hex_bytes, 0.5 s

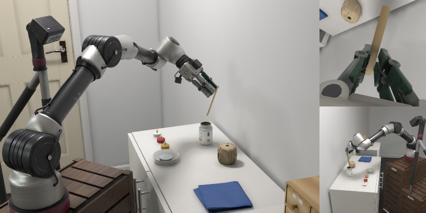R 187 515 1648, 67 66 -35, 52 -7 85, 17. Camera 1571, -1 33 94, 100 4 0

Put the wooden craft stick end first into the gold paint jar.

92189D7EC7A87156F6E3A
